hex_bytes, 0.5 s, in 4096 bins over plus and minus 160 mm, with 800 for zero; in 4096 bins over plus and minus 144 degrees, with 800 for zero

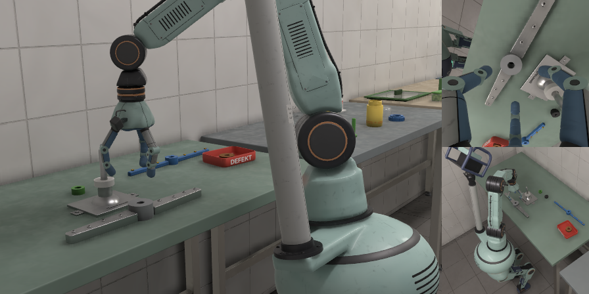R -197 302 1131, -1 100 1, -75 -1 66, 85, tips 0 -51 147, 44 25 147, -44 25 146. Base. Camera 415, -1 22 97, 100 2 0

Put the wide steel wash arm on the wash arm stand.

8017ECA1B800800800659800800800800800800800800800800800800
